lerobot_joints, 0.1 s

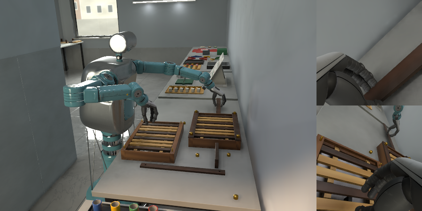R joints 63 98 -53 139 107 -51 -24, 348 -277 138, 0 0 -100, 49 87 0, 25, tips 15 27 124, 24 66 125, 6 66 125. L joints 91 40 -91 59 70 -45 28, 706 335 34, 0 0 -100, -100 -1 0, 25, tips 15 -27 124, 24 -67 126, 7 -67 126. Torso joints 230. Base. Camera 699 -1574 686, -21 92 -33, 98 21 -4
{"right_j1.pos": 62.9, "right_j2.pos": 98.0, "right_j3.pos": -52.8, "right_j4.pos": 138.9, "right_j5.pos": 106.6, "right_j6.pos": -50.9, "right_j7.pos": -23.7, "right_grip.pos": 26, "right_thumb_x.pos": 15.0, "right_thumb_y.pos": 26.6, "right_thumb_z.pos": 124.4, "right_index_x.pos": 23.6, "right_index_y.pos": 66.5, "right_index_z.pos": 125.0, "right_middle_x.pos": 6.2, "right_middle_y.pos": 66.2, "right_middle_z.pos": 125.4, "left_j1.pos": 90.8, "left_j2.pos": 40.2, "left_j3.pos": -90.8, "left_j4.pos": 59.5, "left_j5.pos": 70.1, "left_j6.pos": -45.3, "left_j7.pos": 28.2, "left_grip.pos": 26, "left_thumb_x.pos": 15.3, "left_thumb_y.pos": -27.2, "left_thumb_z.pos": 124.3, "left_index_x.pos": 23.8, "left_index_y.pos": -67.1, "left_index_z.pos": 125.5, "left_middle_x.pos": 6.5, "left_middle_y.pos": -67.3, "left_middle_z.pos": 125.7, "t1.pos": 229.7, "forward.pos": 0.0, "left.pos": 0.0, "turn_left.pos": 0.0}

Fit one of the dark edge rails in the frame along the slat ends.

{"right_j1.pos": 62.9, "right_j2.pos": 98.0, "right_j3.pos": -52.8, "right_j4.pos": 138.9, "right_j5.pos": 106.6, "right_j6.pos": -50.9, "right_j7.pos": -23.7, "right_grip.pos": 26, "right_thumb_x.pos": 14.9, "right_thumb_y.pos": 26.2, "right_thumb_z.pos": 124.5, "right_index_x.pos": 23.6, "right_index_y.pos": 66.0, "right_index_z.pos": 124.9, "right_middle_x.pos": 6.2, "right_middle_y.pos": 66.0, "right_middle_z.pos": 125.4, "left_j1.pos": 91.7, "left_j2.pos": 40.6, "left_j3.pos": -90.3, "left_j4.pos": 60.2, "left_j5.pos": 70.3, "left_j6.pos": -46.7, "left_j7.pos": 28.1, "left_grip.pos": 11, "left_thumb_x.pos": 16.3, "left_thumb_y.pos": -43.4, "left_thumb_z.pos": 120.2, "left_index_x.pos": 22.7, "left_index_y.pos": -59.0, "left_index_z.pos": 123.6, "left_middle_x.pos": 6.2, "left_middle_y.pos": -59.2, "left_middle_z.pos": 123.1, "t1.pos": 229.7, "forward.pos": 0.0, "left.pos": -0.1, "turn_left.pos": 0.0}
